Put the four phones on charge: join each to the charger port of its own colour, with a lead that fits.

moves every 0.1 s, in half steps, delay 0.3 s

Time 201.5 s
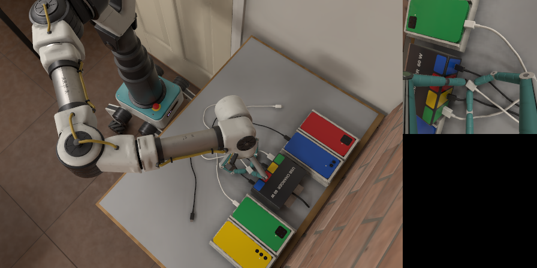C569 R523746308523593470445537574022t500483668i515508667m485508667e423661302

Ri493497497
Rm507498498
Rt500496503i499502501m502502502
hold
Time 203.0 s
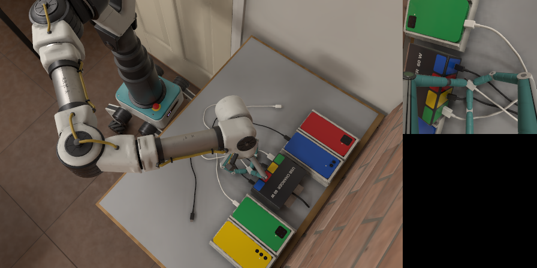C569 R523746308522593470444537574016t500486667i513507668m487507668e424661302

hold
Ri494501499m505501499
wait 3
Ri493502498
Rm506502498
hold
hold
R499504502i493501498
R499500502m507501498
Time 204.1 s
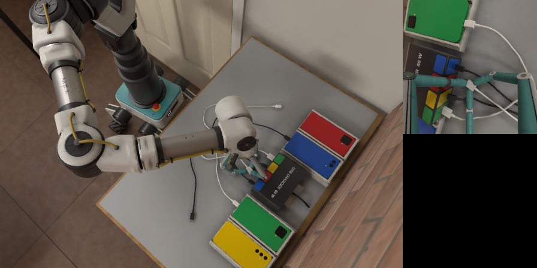C569 R523746308522593470444537574016t500486667i513507668m487507668e424661302

R499496502i492501498
R498490504498500499500m508501499
R498484504m508501498
R494478506
R494474506i491499496m508499497
R493470508
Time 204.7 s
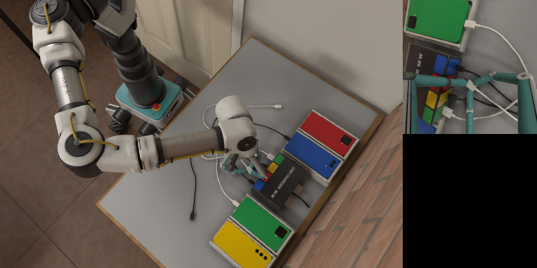C569 R523746308522593470444537574017t500486667i513508668m487508668e424661302

R493470508m509498496e494484499
R492470510i491498495
R492474510m509497496
R493482508m509497495
